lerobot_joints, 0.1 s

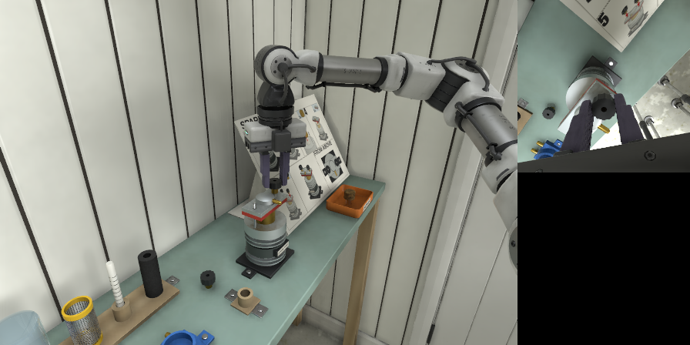R joints 51 112 -76 108 -65 95 87, 678 64 175, 1 0 -100, -44 -90 0, 27. Torso joints 525. Camera 276 469 445, 68 -61 -41, -67 -74 -2
{"j1.pos": 50.6, "j2.pos": 112.1, "j3.pos": -76.2, "j4.pos": 107.9, "j5.pos": -65.1, "j6.pos": 95.3, "j7.pos": 87.2, "grip.pos": 24, "t1.pos": 525.5}

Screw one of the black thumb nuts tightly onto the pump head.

{"j1.pos": 50.8, "j2.pos": 112.7, "j3.pos": -76.6, "j4.pos": 108.2, "j5.pos": -64.7, "j6.pos": 94.7, "j7.pos": 114.6, "grip.pos": 14, "t1.pos": 525.6}
